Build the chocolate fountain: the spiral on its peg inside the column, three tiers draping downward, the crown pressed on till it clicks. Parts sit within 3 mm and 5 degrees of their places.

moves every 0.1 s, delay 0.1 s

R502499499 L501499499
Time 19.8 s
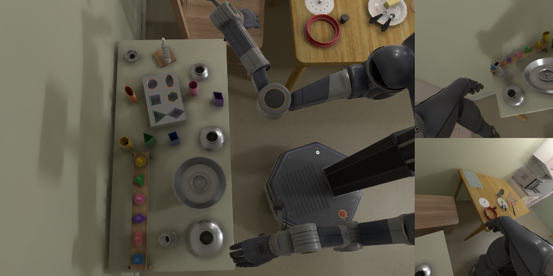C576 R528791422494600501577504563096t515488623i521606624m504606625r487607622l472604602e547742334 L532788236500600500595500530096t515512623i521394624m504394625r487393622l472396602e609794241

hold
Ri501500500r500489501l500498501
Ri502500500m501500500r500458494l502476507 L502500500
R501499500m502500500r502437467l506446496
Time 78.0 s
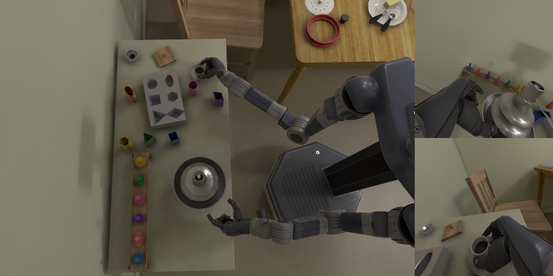C576 R493867419420559509512500599027t515515624i515571625m506544572r490540564l479539558e595852344 L511827264453558566581500558051t515498625i515408625m506457574r490460566l479461560e617848254

Rm500500497r500500497l501501497
R502497500m500500497r500500497
R501490500m500500497r500500497l500500498
R501481500501499501500m500500497r500501497l500500498
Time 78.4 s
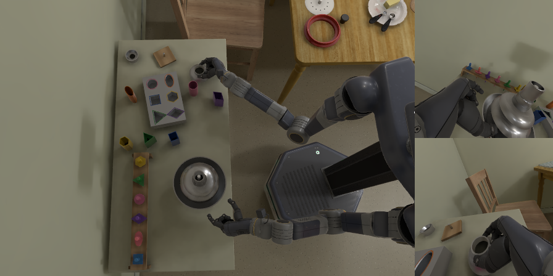C576 R493867419420559509512500599027t515516624i514571625m506544568r490540560l479540555e595852344 L511827264453558566581500558051t515498625i515408625m506457574r490460566l479461560e617848254

R501470500
R501463499500499500500m500500497l500501498
R501456495500497500500m500501498r499501499e486494498
R501452490500495500500
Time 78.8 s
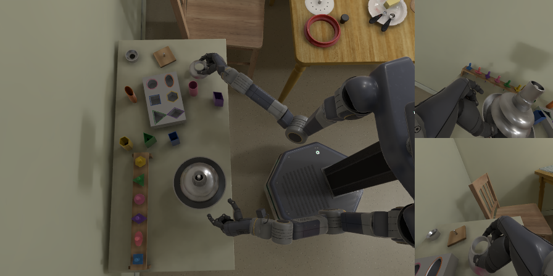C576 R493856419419559509510500599027t515516624i514571625m506544565r491541558l479540553e593851345 L511827264453558566581500558051t515498625i515408625m506457574r490460566l479461560e617848254

R501452482500493500500
R501454475500491500500t502532491m500501499r500501499l500501499
R500460467500491500500
R500467460500491500500
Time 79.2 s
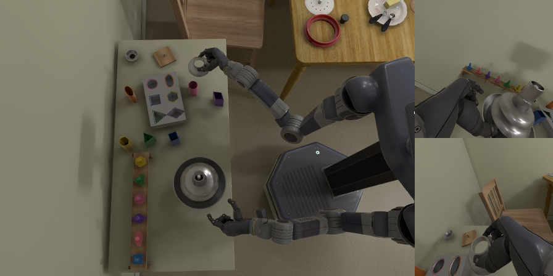C576 R493835412419559500500500600027t515516624i514571625m506545563r490542557l478541552e587848344 L511827264453558566581500558051t515498625i515408625m506457574r490460566l479461560e617848254

R501472456500491501500
R501475454500491501500
R501477453500491500500
R501478453500491500500
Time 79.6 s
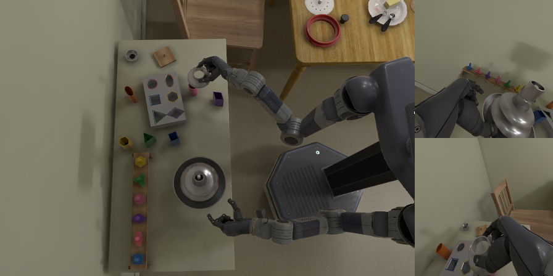C576 R493822392420558489487500599027t515516624i514571625m506545563r490542556l478542551e586848341 L511827264453558566581500558051t515498625i515408625m506457574r490460566l479461560e617848254

R501478453500491500500
R500477453500491500500
R500477453500491500500
R501477454500491500500
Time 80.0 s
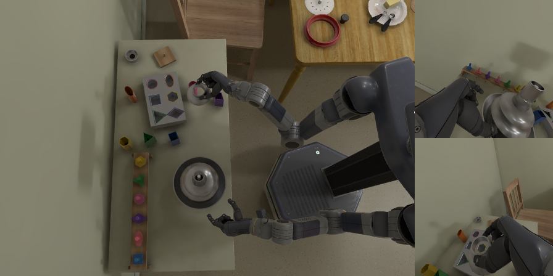C576 R493813371422559479473499596027t515516624i514571625m506545563r490542556l478542551e584846337 L511827264453558566581500558051t515498625i515408625m506457574r490460566l479461560e617848254

R501478454500491500500
R501478453500490500500
R500478453499490500500
R500479452499491500500
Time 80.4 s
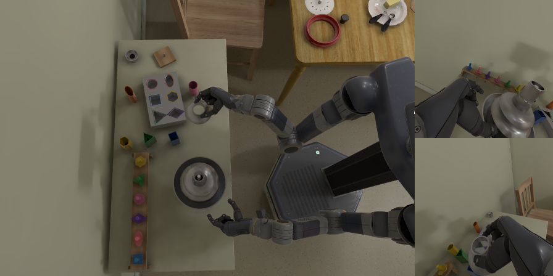C576 R493803350426559468460499592027t515516624i514571625m506545563r490542556l478542551e580842331 L511827264453558566581500558051t515498625i515408625m506457574r490460566l479461560e617848254

R501482451500491500500
R501486451500491500500
R500490450500491500500
R500493450500491501500
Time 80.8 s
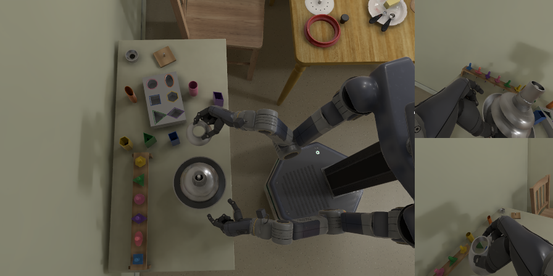C576 R493796328431559458448500585027t515516624i514571625m506545563r490542556l478542551e576837324 L511827264453558567581500558051t515498625i515408625m506457574r490460566l479461560e617848254

R501497452500491501500
R501501455500492500500
R501503461500494500500
R501503467499495500500
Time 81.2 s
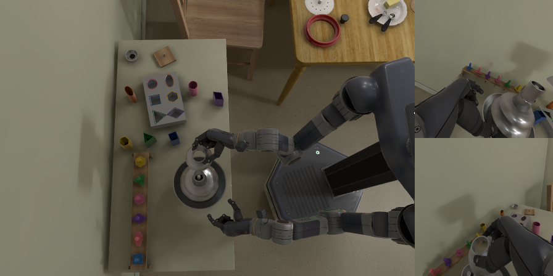C576 R493795306437559449437500578027t514516624i514571625m506545563r490542556l478542551e578835318 L511827264453558567581500558051t515498625i515408625m506457574r490460566l479461560e617848254

R501502475
R501502483
R501501491t501532492r500501499
hold
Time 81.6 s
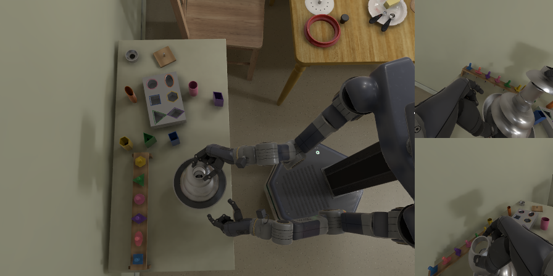C576 R493796294439559446434500575027t515516624i514571625m506545563r490542556l478542551e579834315 L511827264453558567581500558051t515498625i515408625m506457574r490460566l479461560e617848254

hold
hold
hold
hold
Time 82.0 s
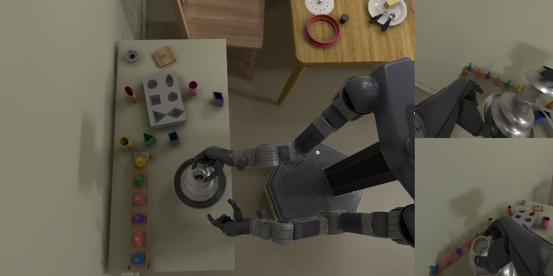C576 R493797293439559446434500575028t512516624i514571625m506545563r490543555l478542551e579834315 L511827264453558567581500558051t515498625i515408625m506457574r490460566l479461560e617848254

R502499501t505532491
hold
hold
hold
R501506500
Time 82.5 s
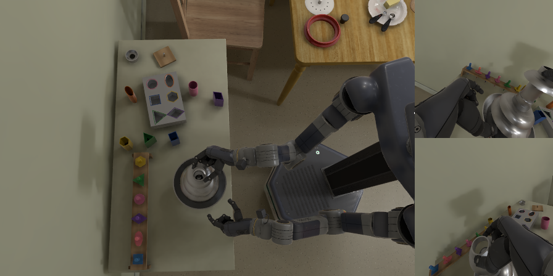C576 R493796293439559446434500575027t513516624i514571625m506545563r490543555l478542551e579834315 L511827264453558567581500558051t515498625i515408625m506457574r490460566l479461560e617848254

R500514500
R500520500
R501524500
R501524500
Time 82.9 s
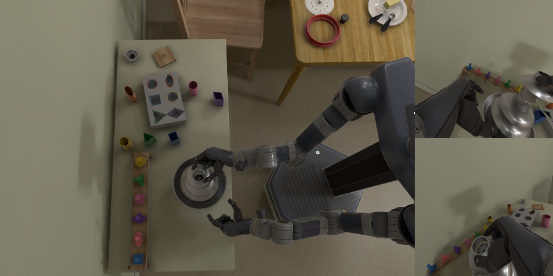C576 R492802293439559446434500575027t514516624i514571625m506545563r490543555l478542551e582838317 L511827264453558567581500558051t515498625i515408625m506457574r490460566l479461560e617848254

R501523500
R502519500
R502515500
R501512500
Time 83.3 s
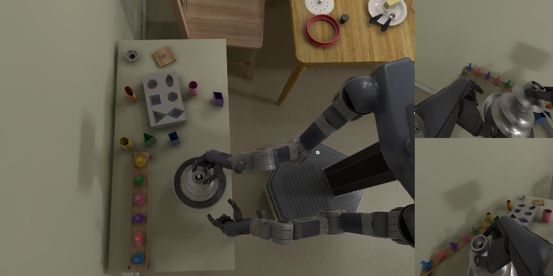C576 R492813293439559446434500575027t514516624i514571625m506545563r490543555l478542551e588843321 L511827264453558567581500558051t515498625i515408625m506457574r490460566l479461560e617848254

R501510500
hold
R501501500
hold
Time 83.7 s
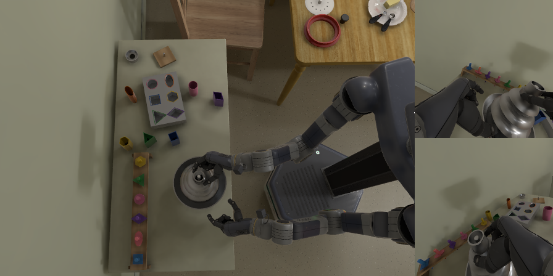C576 R492817293439558446434500575027t514516624i514572625m506545563r490543555l478542551e590845323 L511827264453558567581500558051t515498625i515408625m506457574r490460566l479461560e617848254

R501500500
Rt502525495i504476493 L502500499
Rt500508499i501492499 L507499493
R501499500t500499500i500501500 L513498485
R501498500t500498500i500502500 L522498476500497501500
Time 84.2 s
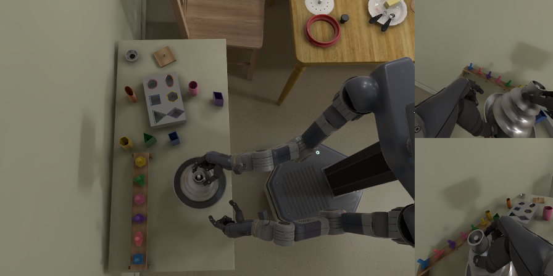C576 R492817293439558446434500575029t515515624i515572625m506545563r490543555l478542551e590845323 L513827262453558566581500558051t515498625i515408625m506457574r490460566l479461560e618848253

R501498501t500497500i500503500 L529498469500493501500
R506496506t500497500i500503500 L533498465500491500500
R512494513t500491500i500512500m500499505r500498504l500499504 L535497463500490500500
R516493523502502498500t500486500i500519500m500498507r500499503l500499503 L536497462500489500500
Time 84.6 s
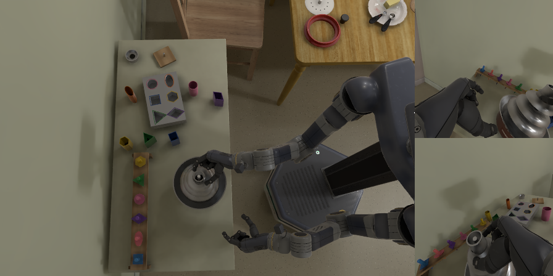C576 R494816295439559446434500575035t515511624i515577625m506545563r490543556l478542551e590845323 L525826247445558561575500567051t515498625i515408625m506457574r490460566l479461560e626851251

R516494533504505495500t500489500i500515500m500498507r500498506l501498506 L536498462500489500500
R507499540505507491500m500500506r500499504l500499503 L535498462500488500500
R496506543506509489500m500500504l500500503 L535498463500489500500
R488512543506510489500m500500503r500500502l500500502 L532498466500490500500
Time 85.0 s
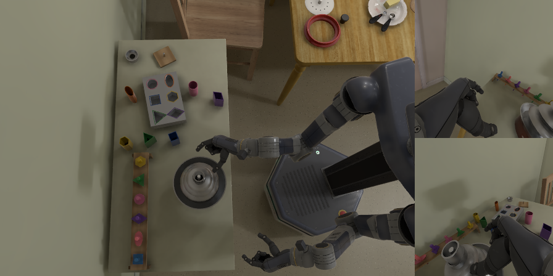C576 R498815310441567455440502580055t515499624i515594625m506543572r490540562l478539557e589845325 L541825230435557550561500579051t515498625i515408625m506457574r490460566l479461560e636854250

R483516541506510489500t500501500r500500502 L528499470500492500500
R480517540507510489500r500500502 L521499477500496500500
R479517540507510489500r500500502l501500501 L514499485
R479517539507510489500r500500502 L507499493
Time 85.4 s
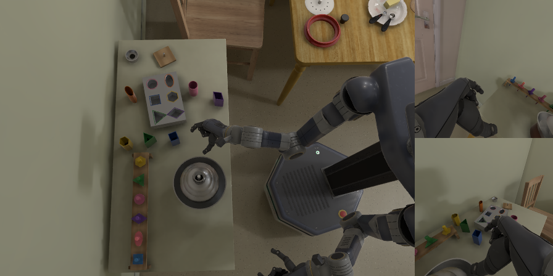C576 R490823329449581471454502589054t514499624i515594625m506543574r490540564l478539558e582841326 L551825218431557544554500584051t515498625i515408625m506457574r490460566l479461560e642855249

R480517539506509489500
R482515536505508491500
R485513531505506494500
R489509522503504497500
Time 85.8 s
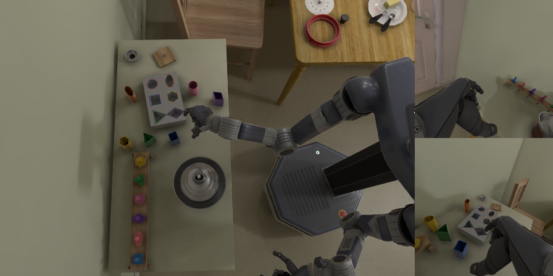C576 R482831346459590484466501594054t514499624i515594625m506543574r490540566l479539559e573836328 L552825216431557544554500584051t515498625i515408625m506457574r490460566l479461560e642855249

R494506515
R497502508
R500500502
hold
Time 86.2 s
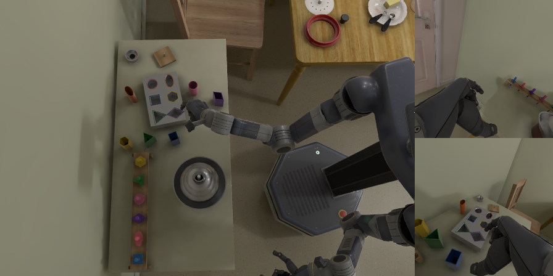C576 R479833352460591487468500595054t514499624i515594625m506543574r490540566l479539559e571835330 L552825217431557544554500584051t515498625i515408625m506457574r490460566l479461560e642855249

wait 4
R501499499
hold
hold
hold
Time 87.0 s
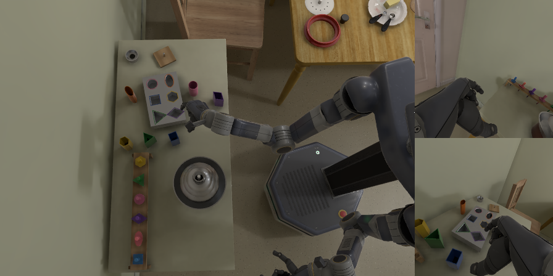C576 R479833351460591487468500595054t514499624i515594625m506543574r490540566l479539559e571835330 L552825216431557544554500584051t515498625i515408625m506457574r490460566l479461560e642855249

B502497500
B508490499
B517480499
B525470499
